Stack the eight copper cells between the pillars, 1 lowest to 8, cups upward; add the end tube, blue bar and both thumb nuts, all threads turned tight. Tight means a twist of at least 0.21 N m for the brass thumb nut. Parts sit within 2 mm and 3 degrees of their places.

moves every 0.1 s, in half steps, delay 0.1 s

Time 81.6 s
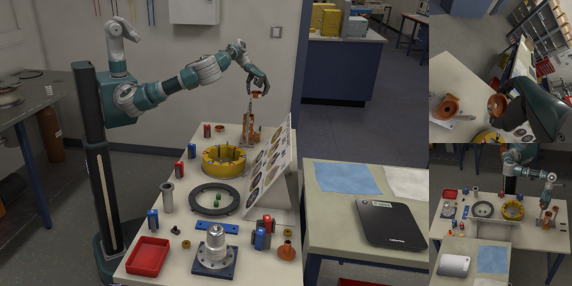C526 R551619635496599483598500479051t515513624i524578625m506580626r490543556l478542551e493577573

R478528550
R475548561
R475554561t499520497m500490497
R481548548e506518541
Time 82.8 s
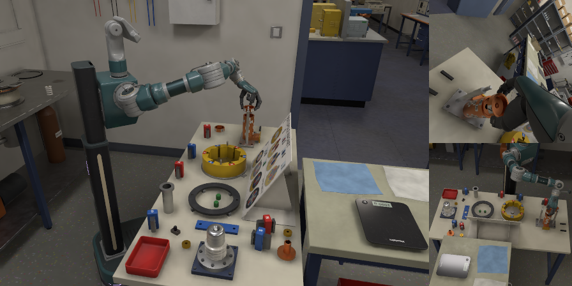C526 R546646654496598483598500480051t514513624i524578625m506580625r490543556l478542551e497587589

hold
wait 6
R497496498
hold
hold
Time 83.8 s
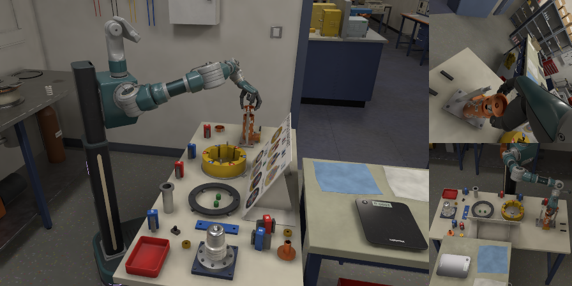C526 R546645654496598483598500480051t514513624i524578625m506580625r490543556l478542551e497587588

hold
R497512501
R498526499
R498530499
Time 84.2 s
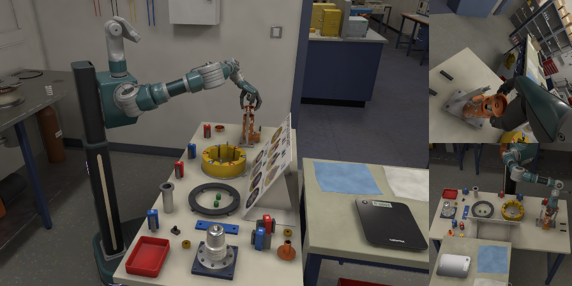C526 R546646654496598483598500480051t514513624i524578625m506580625r490543556l478542551e497588588

R500524500
R497514501
R497508501
R497504501
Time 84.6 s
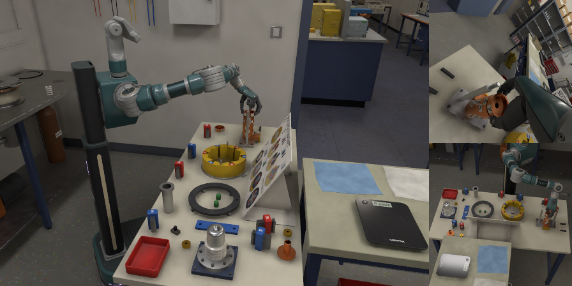C526 R546652653496598483598500480051t515513624i524578625m506580625r490543556l478542551e498591588

hold
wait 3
Rt501510499i500495499m500495499
Rt500501500i500500501m500499500
R497500498t500499500i500501500m500501500
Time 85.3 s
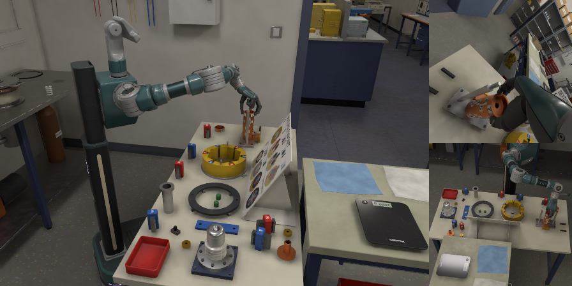C526 R546652654496598483598500479051t515513624i524578625m506580625r490543556l478542551e498591589

R496496499t500499500i500502500m500502500
R496484499t500498500i500502500m500502500
R493468503t500498500i500503500m500503500
R477462509t500492500i500509500m500508500r500498504l500499503
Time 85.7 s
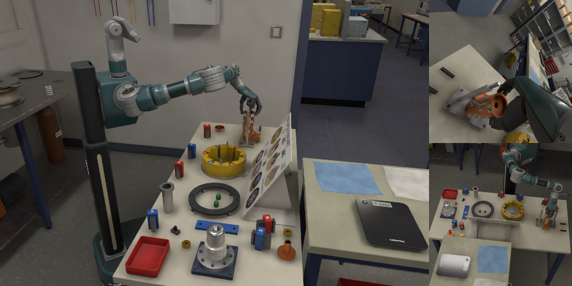C526 R546652653496598483598500479056t515510624i524581625m506582625r490543556l478542551e498591588

R454466517501498498500t500489500i500513500m500512500r500499503e492476504
R429470526499494497500r500498507l501498506e490472510
R412478536498492499500t500495500r500499504l500499504e490478518
R414500543499490502500t500499500r500500504l500500503e493492527
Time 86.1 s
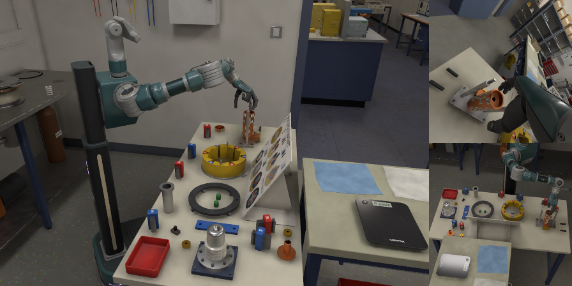C526 R538644656497599483598499481077t515500625i524593626m506593625r490542560l478540554e496585589

R427524547500490500500r500500502l500500502e496506534
R440552548500490500500r500500502e500522542
R449572552500488500500e501534552
R453582555500488500500r500500502l500500501e499540555
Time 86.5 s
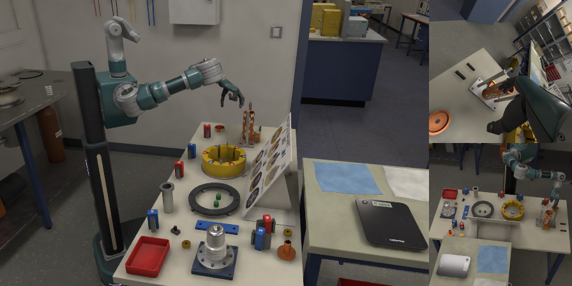C526 R522649666499598483599499489080t515499625i524594626m506594625r490541564l478540558e495586596

R453584555502488501500r500499501e496546558
R454580553500490500500r500499501e493546556
R458576546500490500500e492546550
R469560534500492500500l501499501e493538539
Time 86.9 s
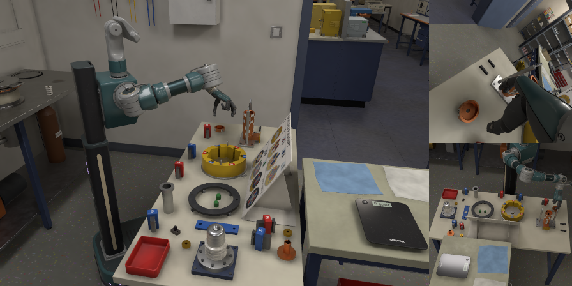C526 R513667678500598482600500497080t515499625i524594626m506594625r490540566l478540559e494595608

R481542521e495528525
R490522508e498514511
hold
R497498501
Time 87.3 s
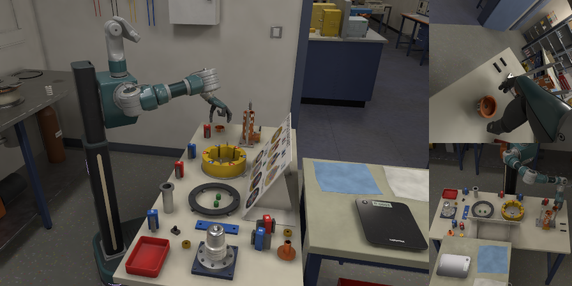C526 R509677683500598482600500500080t515499625i524594626m506594625r490540566l479539560e493600614

hold
hold
hold
R499520502t500504500i500496500m500495500
R498540503
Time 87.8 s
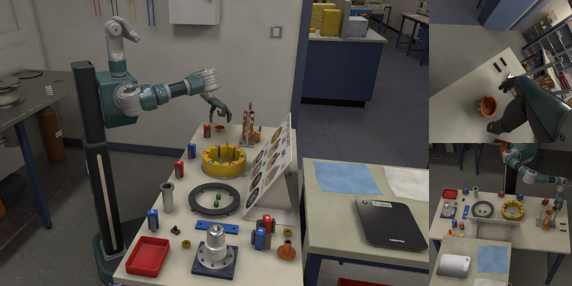C526 R509677683500598482600500500080t515499625i524594626m506594625r490540566l479539560e493600614

R498548503t500504500i500496500m500495500
R498540503t500504500i500496500m500495500
R497526501t500504500i500496500m500495500
R497512501t500504500i500496500m500495500
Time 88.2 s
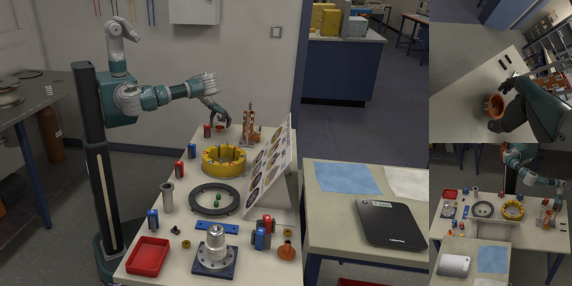C526 R509686684500598482600500500070t515504625i524589626m506589625r490540566l479539560e493606616

Rt500504500i500496500m500495500
Rt500504500i500496500m500495500
R497500501t500504500i500496500m500495500
Rt500504500i500496500m500495500
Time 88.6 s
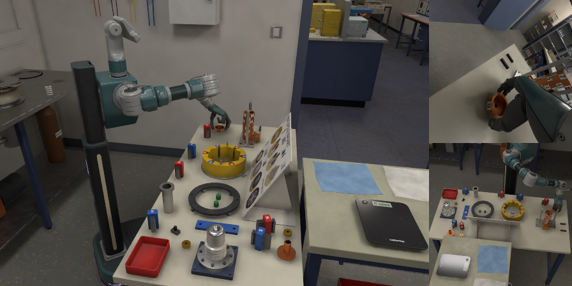C526 R509687684500598482600500500059t515509625i524584626m506582625r490540566l479539560e493607616

Rt500504500i500495500m500501500
Rt500499500i500495500m500501500
Ri500495500
Rt500503500i500498500m500498500
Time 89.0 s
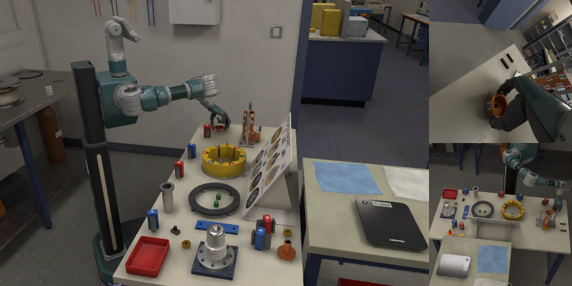C526 R509687684500598482600500500054t515511625i524579626m506582625r490540566l479539560e493607616

Rt500511499i499496499m500494499r500500498l500501498
Rt501519498i499493499m500491498r500500497l501500497
Rt501520497i499491498m500491498
Rt501520497i499489498m500490498r500500497l501500497
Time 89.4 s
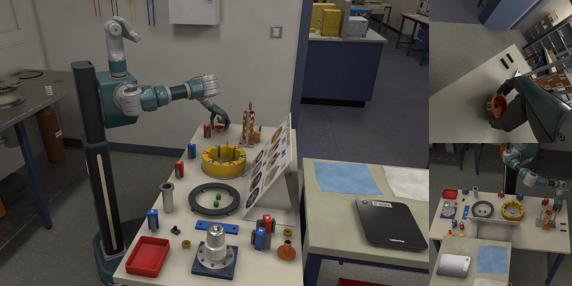C526 R509687684500598482600500500052t515512624i524578625m506580625r490540564l479539558e493607616

R498496499r500500497
R501480496l500500498
R507458490r500500497l500500498e504470483
R518430481500504500500e507456473
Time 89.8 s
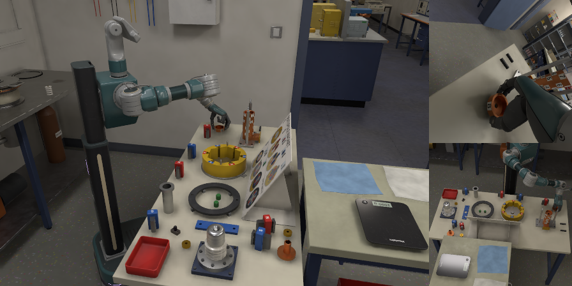C526 R509686683500598482600500500051t515512624i524577625m507579625r491540561l479539555e493607616

R527410472500508500500r500501497l500501498e508450464
R532402464500510500500e507446454
R536404459500510500500e506450453
R538404458500508500500r499501499l500501499e504454452
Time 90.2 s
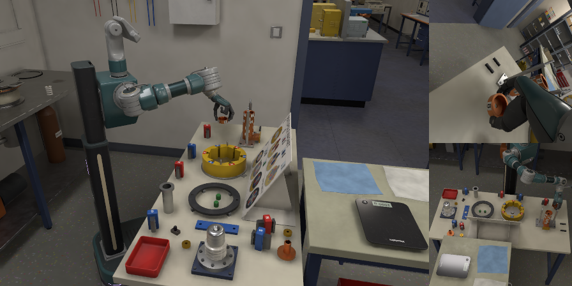C526 R514669678499599483600500496051t515512624i524577625m507579625r491541558l479540553e495596608

R538406458500508500500e500454454
R538408458500510500500
R540414460498510499500r500501499l500501499
R550434459498510499500
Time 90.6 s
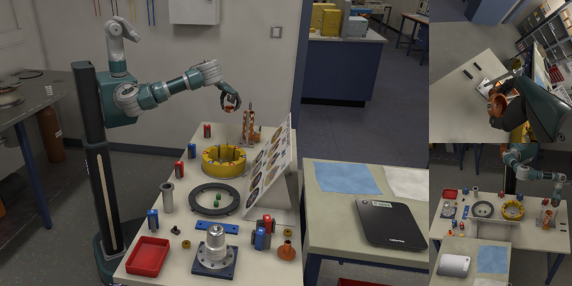C526 R523650668498599483599500489051t515512624i524577625m507579625r490541557l479541552e495586597

R563458458500510500500
R576478457500510500500
R580488458500508500500e505506482
R564500467e505508486
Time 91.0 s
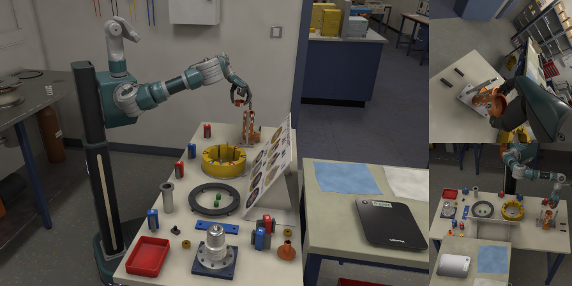C526 R536640659497599483598500482051t515512624i524577625m507579625r490542556l478542551e495584590

R539506478498502499500e505510493
R517506490e503508499
hold
R497498501501500498500
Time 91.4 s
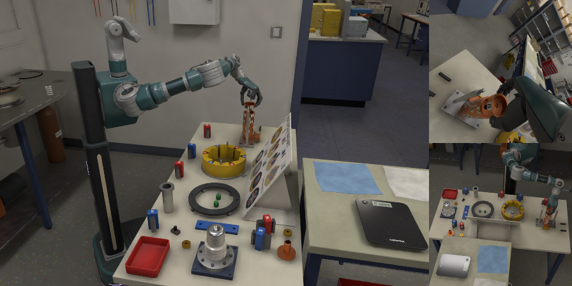C526 R547641653496598483598500480051t515512624i524577625m507579625r490542556l478542551e496585588

hold
hold
R496496502
hold
hold
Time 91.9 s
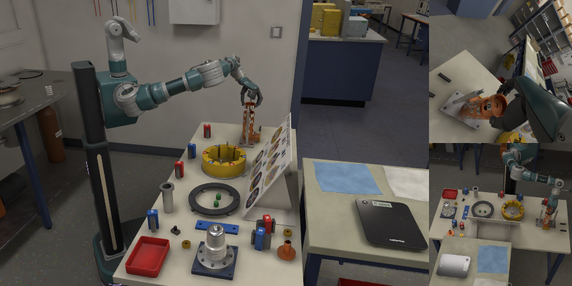C526 R547641653497599483598500480051t515512624i524577625m507579625r490542556l478542551e496585588

hold
R496512502
R494526501
R494530501
